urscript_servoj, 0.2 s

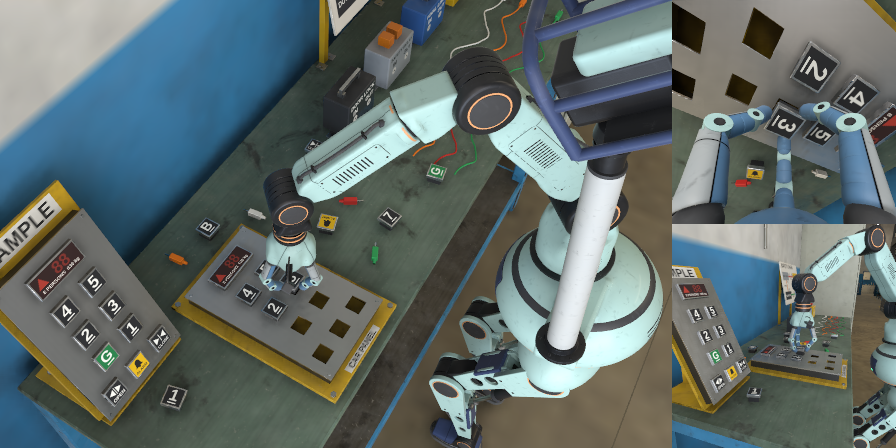R joints -41 30 91 -6 53 46, 393 354 66, 0 0 -100, 100 -2 0, 38, tips 0 -24 146, 25 15 146, -24 14 147. Torso joints 268. Base. Camera -20 957 1263, 27 -51 -81, -87 -50 2
servoj([-0.7216, 0.5168, 1.5859, -0.1128, 0.9333, 0.7993])
rq_move(188)
set_thumb([0.000, -0.024, 0.146])
set_index([0.025, 0.015, 0.146])
set_middle([-0.024, 0.014, 0.147])
set_torso([0.268])
set_base([0.000, 0.000, 0.0000])

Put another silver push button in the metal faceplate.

servoj([-0.7195, 0.5336, 1.5938, -0.1147, 0.9084, 0.8002])
rq_move(215)
set_thumb([0.000, -0.015, 0.142])
set_index([0.008, 0.008, 0.140])
set_middle([-0.008, 0.006, 0.141])
